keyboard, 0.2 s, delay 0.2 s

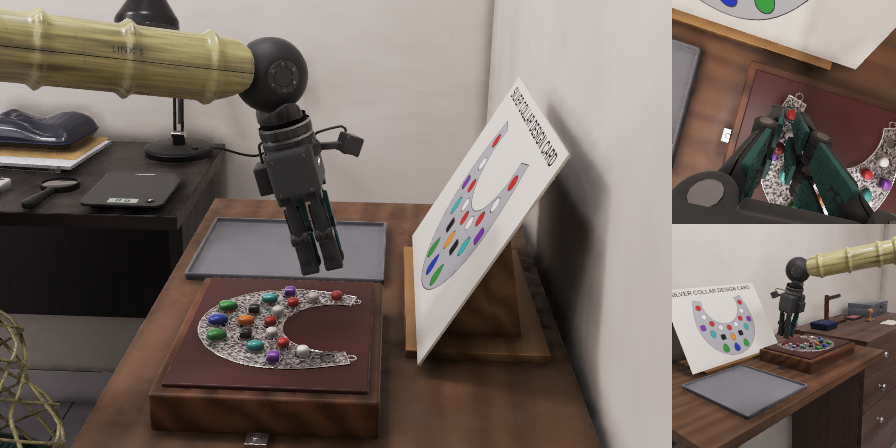R -17 429 1041, 25 97 -1, -6 0 -100, 13. Base. Camera 1380, 0 35 94, 100 -1 0

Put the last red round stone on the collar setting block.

> d8 f3 s50 x5
